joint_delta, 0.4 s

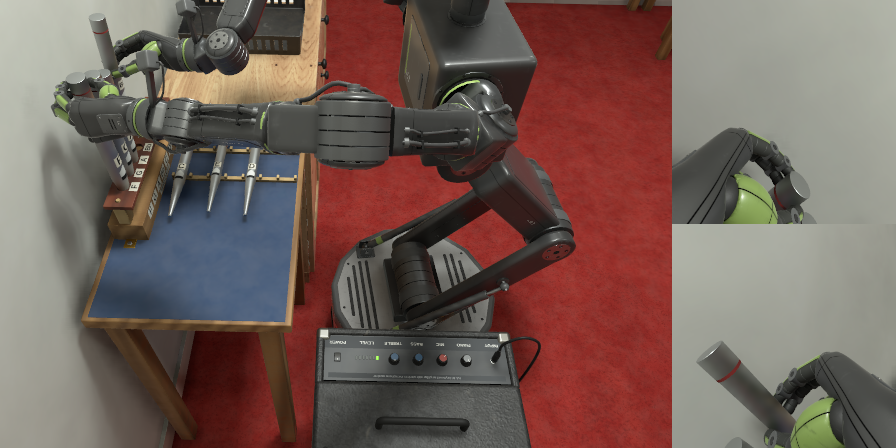R joints 116 10 -121 89 -143 79 12, 674 -38 1101, 90 35 -27, 37 -93 0, 20, tips 15 27 124, 23 61 125, 6 62 125, -10 43 56, -22 42 51. L joints 127 30 -139 88 164 20 49, 693 95 1155, 47 -87 -15, -88 -48 0, 24, tips 15 -27 123, 24 -66 125, 7 -66 125, -10 -42 56, -22 -42 51. Torso joints 361. Base. Camera 356 858 1717, -8 -61 -79, -99 11 1

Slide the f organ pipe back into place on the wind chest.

R500500500500501500499485t502522494i498489496m499489496r500499500l501499501 L515474470489497500542485t502488498i499506498m499506498r500500500l500500500
